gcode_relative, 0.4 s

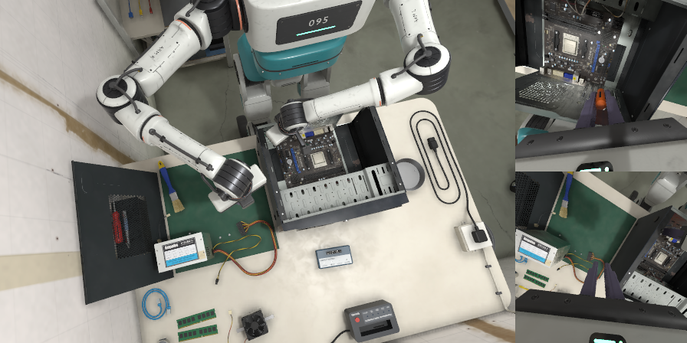R 484 -281 982, 0 0 -100, -34 94 0, 16. L 297 -105 853, -16 0 -99, 39 -92 -6, 20. Base. Camera 609 -260 1802, -22 5 -97, 25 97 -1

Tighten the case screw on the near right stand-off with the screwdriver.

T2 G91 G1 X2.5 Y-1.4 Z-3.1 A0.0 B0.0 C-0.4 S0.0
